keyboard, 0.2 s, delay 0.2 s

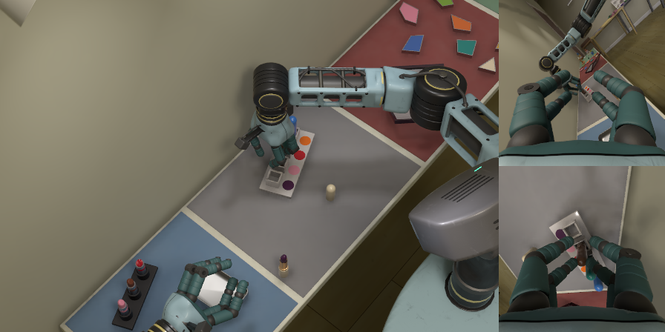R -4 1418 925, 1 100 0, -68 0 73, 21, tips 19 -18 131, 19 19 131, -19 13 131, -19 -13 130. L -85 1279 584, 67 0 74, 52 71 -47, 32, tips 19 24 131, 19 -24 131, -19 -24 130, -19 24 131. Base. Camera 2288, -3 85 53, 100 4 0

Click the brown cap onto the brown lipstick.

R> f4 s1 x1
